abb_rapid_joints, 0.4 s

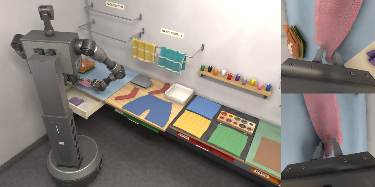R joints 31 35 -113 97 51 -49 -15, 409 -195 807, 72 13 -68, 69 -19 69, 26. L joints 27 10 -95 79 38 -59 -42, 466 10 807, 69 -9 -72, -69 19 -69, 26. Torso joints 918. Base. Camera -1396 -762 2112, 80 6 -60, 9 -100 3
T_ROB_R: MoveAbsJ [30.5,35.2,-113.0,96.9,51.3,-49.5,-14.9], vmax, fine, tool0;
T_ROB_R: g_MoveTo 26.3;
T_ROB_L: MoveAbsJ [26.9,10.0,-94.5,79.1,37.9,-59.5,-42.0], vmax, fine, tool0;
T_ROB_L: g_MoveTo 26.3;
Set_torso [917.8];
Set_base [0.0,0.0,0.0];

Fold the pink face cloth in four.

T_ROB_R: MoveAbsJ [29.7,34.3,-115.5,98.5,57.2,-50.5,-18.8], vmax, fine, tool0;
T_ROB_L: MoveAbsJ [26.8,10.9,-97.7,81.7,42.6,-61.0,-43.8], vmax, fine, tool0;
